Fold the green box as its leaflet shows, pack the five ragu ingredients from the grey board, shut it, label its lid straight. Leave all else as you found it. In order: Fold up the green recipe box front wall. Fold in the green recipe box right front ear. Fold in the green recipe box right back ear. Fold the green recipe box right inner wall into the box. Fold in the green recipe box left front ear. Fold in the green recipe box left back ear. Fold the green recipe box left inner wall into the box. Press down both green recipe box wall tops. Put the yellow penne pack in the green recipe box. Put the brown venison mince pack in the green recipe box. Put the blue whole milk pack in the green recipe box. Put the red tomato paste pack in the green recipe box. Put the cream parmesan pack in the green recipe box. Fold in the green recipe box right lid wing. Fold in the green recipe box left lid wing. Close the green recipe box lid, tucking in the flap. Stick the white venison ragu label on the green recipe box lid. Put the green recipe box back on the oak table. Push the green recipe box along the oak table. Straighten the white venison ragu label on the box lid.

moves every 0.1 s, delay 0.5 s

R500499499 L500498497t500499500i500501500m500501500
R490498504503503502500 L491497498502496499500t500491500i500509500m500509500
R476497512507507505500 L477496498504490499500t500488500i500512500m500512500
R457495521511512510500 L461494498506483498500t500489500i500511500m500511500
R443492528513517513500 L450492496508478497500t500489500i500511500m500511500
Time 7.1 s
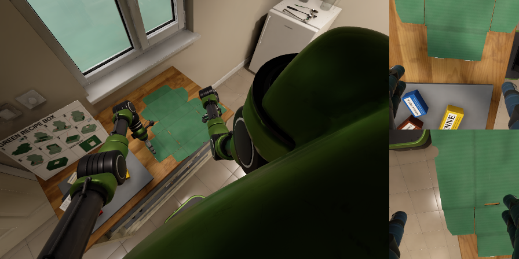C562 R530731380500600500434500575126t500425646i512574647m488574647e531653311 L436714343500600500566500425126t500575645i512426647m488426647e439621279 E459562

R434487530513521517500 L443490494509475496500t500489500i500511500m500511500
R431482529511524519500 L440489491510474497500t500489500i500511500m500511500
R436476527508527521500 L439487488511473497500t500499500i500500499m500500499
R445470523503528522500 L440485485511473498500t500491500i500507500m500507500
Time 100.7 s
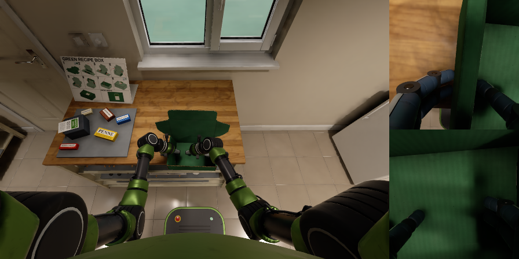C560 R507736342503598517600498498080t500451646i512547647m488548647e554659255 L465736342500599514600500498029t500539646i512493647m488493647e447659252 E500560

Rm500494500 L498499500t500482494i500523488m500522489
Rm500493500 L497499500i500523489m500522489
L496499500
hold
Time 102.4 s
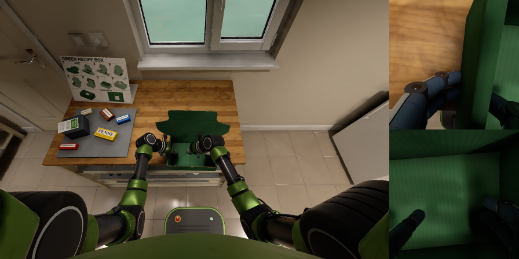C561 R509722339505598518600495498077t500451646i512547647m488544647e557659249 L464737342501599514600500498003t500523643i512502644m488502644e448659251 E500560

R476495522496499502500 L458500521
R476496522496499502500 L451501524500498501500
R476496522497499502500 L448501526
R476496522497498502500 L448501526500498500500
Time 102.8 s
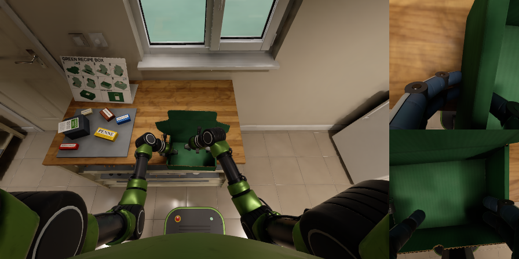C561 R506709340505598517600495498079t500451645i512547647m488547647e554659253 L462737343501599514600500498003t500523643i512503644m488503644e447659253 E500560

R476498522497499502500 L450500525500498500500
R477501521497499502500 L455500522500498501500
R479506520497499502500 L464500518500498501500
R481510518497499501500 L474500512
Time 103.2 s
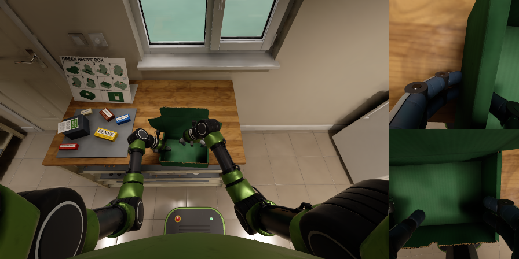C561 R497707348503599512600497499079t500451645i512547647m488547647e550657263 L447737350500599514600500499003t500523643i512503644m488502644e445658261 E500560

R482514516497500501500 L485500507
R484516514497500500500
R489512510
hold
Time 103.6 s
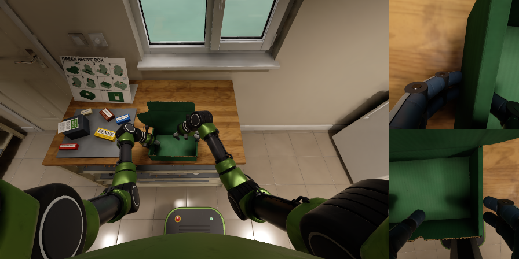C561 R491707354501600509600499501079t500451645i512547647m488547647e545654272 L434737357500599514600500501003t500523643i512503644m488502644e439655271 E500560

hold
hold
hold
R501505499500501501500 Lt500486496i500513492m500513493
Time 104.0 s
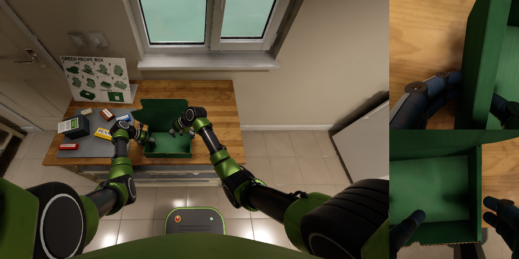C561 R485711359500600505600499501079t500451645i512547647m488547647e541651280 L429737359500599514600500501003t500523643i512503644m488502644e438654274 E500560

R501509498 L501499499t500495499i500505498m500504498
R501511498500502500500 L501498499t500501500i500499500m500499500
R500510499500501500500 L501497500t500502500i500498500m500498500
R500509499 L501496500t500503500i500497500m500497500
R500509499 L501494500t500503500i500496500m500496500
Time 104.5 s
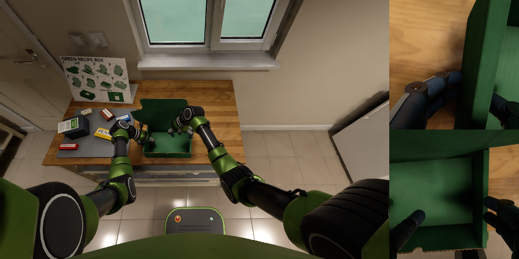C561 R484712360500600505600499501079t500451645i512547647m488547647e540650280 L428737359500599514600500501003t500523643i512503644m488502644e438654274 E500560

R501509499 L502486501t500515501i500479501m500479501
R501511499 L503478502500501500500t500524502i500472502m500467502
L505467503499502500500t500529502i500466502m500462502
L507460504t500521501i500468501m500470501
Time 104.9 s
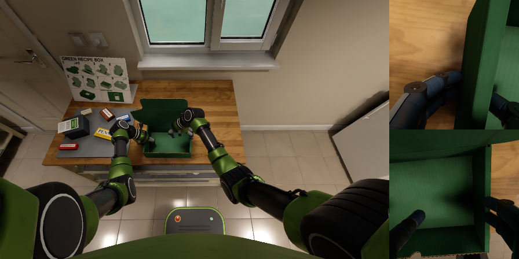C561 R484716360500600505600500499079t500451645i512547647m488547647e540650280 L428736359500599513600500502008t500526643i512501645m488500645e438654273 E500560

Ri500499500m500498501 L511456503497501500500t500509500i500477500m500481500
R503509498m500498502 L516457502496501500500t500500499
Rm500497502 L525466500495500500500t500496500
L533477500495500500500t500494500
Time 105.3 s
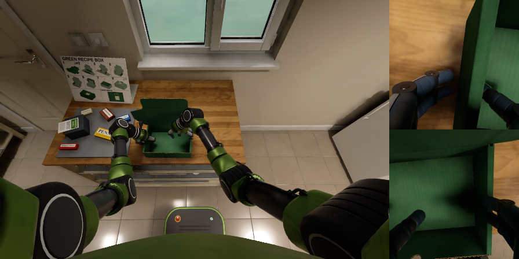C561 R483717361502600505600498499080t500451645i512548647m488549646e539650282 L429730361500599514600500501058t500548645i512475647m488472647e438654274 E500560

L534491499495500500500t500494501
L530500500496500500500t500495500
Rm500497503 L519508500497500500500
L510512500
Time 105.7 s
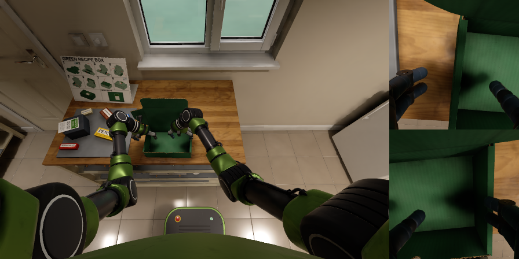C561 R484717361503600505600497499080t500451645i512548646m488549645e539650282 L433717361500599510600500500085t500556645i512453647m488454647e440655273 E500560

L504514500
L502514499
L501513499
hold
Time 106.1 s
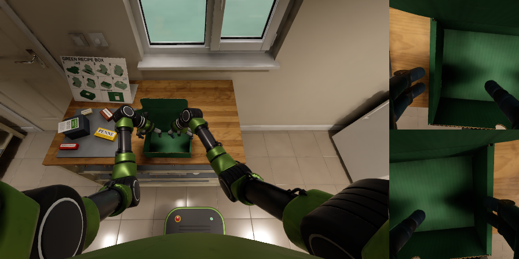C561 R483717361503600504600497499079t500451645i512547646m488548646e539650282 L442715361499600506600501500080t500550646i512453647m488453647e442655274 E500560

Li500502500
Lm500503502
Li500503500m500504502
hold
